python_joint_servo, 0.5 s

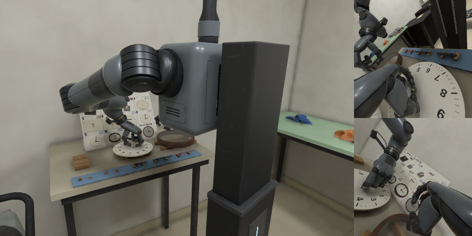R joints 24 81 -71 126 -34 -38 108, 490 -177 107, 41 12 -91, 87 25 42, 8, tips 17 29 108, 25 63 108, 6 44 75, -13 40 66. L joints 63 31 -73 77 108 -71 -81, 509 -4 37, 0 2 -100, 64 77 2, 9, tips 17 -28 108, 26 -64 110, 6 -44 71, -13 -40 64. Torso joints 747. Base. Camera -386 535 483, 70 -66 -27, -68 -73 1
right.servo_j([0.414, 1.421, -1.247, 2.196, -0.589, -0.670, 1.886])
right.gripper.move(0.008)
right.move_thumb(0.017, 0.029, 0.108)
right.move_index(0.025, 0.063, 0.108)
right.move_middle(0.006, 0.044, 0.075)
right.move_ring(-0.013, 0.040, 0.066)
left.servo_j([1.100, 0.540, -1.272, 1.347, 1.877, -1.232, -1.419])
left.gripper.move(0.009)
left.move_thumb(0.017, -0.028, 0.108)
left.move_index(0.026, -0.064, 0.110)
left.move_middle(0.006, -0.044, 0.071)
left.move_ring(-0.013, -0.040, 0.064)
torso.move(0.747)
base.move(0.000, 0.000, 0.000)

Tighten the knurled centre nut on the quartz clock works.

right.servo_j([0.416, 1.421, -1.248, 2.197, -0.587, -0.672, 1.884])
right.move_thumb(0.017, 0.029, 0.107)
right.move_index(0.026, 0.063, 0.109)
right.move_ring(-0.013, 0.040, 0.067)
left.servo_j([0.955, 0.817, -1.364, 1.810, 1.225, -0.659, -0.143])
left.move_index(0.025, -0.065, 0.110)
left.move_middle(0.006, -0.044, 0.075)
left.move_ring(-0.013, -0.040, 0.066)
